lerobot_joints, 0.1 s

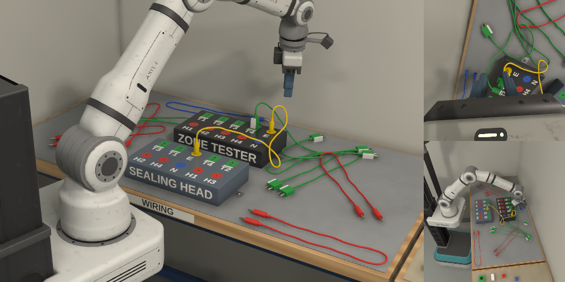R joints 1 35 78 7 62 -136, 700 10 166, 10 11 -99, -74 -65 -15, 33. Torso joints 481. Base. Camera -632 -1001 805, 65 63 -43, 70 -71 2
{"j1.pos": 1.4, "j2.pos": 35.2, "j3.pos": 77.8, "j4.pos": 7.5, "j5.pos": 61.5, "j6.pos": -136.0, "grip.pos": 30, "t1.pos": 481.2, "forward.pos": 0.0, "left.pos": 0.0, "turn_left.pos": 0.0}

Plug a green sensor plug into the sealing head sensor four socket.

{"j1.pos": 0.2, "j2.pos": 33.9, "j3.pos": 80.4, "j4.pos": 1.9, "j5.pos": 54.5, "j6.pos": -138.6, "grip.pos": 30, "t1.pos": 481.2, "forward.pos": -0.2, "left.pos": 0.0, "turn_left.pos": 0.0}
